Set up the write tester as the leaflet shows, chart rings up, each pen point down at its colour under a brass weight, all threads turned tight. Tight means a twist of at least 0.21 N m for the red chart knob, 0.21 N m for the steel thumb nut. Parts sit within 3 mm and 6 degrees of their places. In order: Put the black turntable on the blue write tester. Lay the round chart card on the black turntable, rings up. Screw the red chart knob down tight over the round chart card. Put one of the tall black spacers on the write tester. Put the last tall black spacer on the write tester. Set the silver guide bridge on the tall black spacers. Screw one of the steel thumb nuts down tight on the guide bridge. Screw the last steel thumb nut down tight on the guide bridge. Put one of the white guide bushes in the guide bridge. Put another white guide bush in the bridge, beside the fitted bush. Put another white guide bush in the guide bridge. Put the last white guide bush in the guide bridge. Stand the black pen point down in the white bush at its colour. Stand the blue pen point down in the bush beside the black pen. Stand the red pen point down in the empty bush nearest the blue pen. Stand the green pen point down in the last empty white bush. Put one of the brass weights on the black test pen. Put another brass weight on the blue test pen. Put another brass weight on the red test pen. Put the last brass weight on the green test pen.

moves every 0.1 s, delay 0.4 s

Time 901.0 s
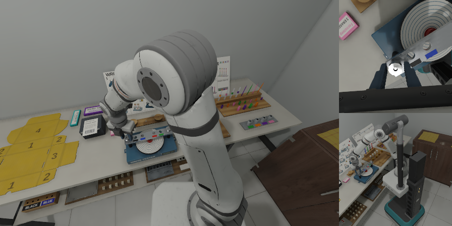C547 R443647341501600499600499497032e498528296

R500500500500500500491
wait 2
R500500500500525500500
R500500500500549500500
R500500500500559500500
R500500500500560500504
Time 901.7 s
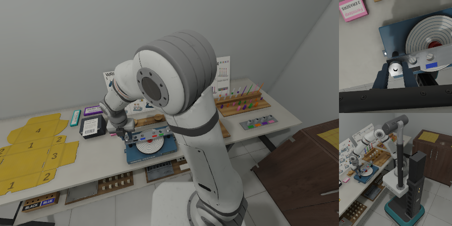C547 R443647341501600499599500511026e498528296

R500500500500561500500
R500500500500561500500
R500500500500560500500
R500500500500560500500
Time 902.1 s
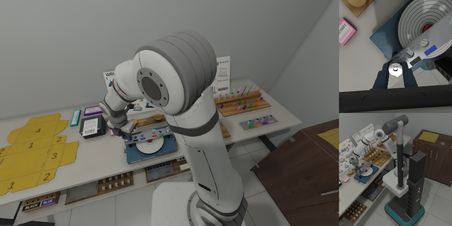C547 R443647341501600499585499448025e498528296

R500500500500560500500
R500500500500561500500
R500500500500561500500
R500500500500561500500
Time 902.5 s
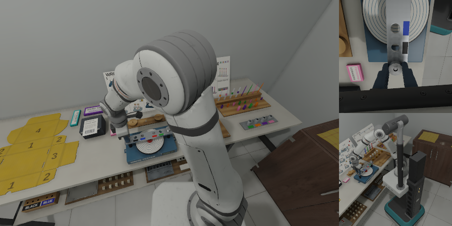C547 R443648341500600499515499401025e498528296

R500500500500560499500
R500500500500560499500
R500500500500560500500
R500500500501561500500
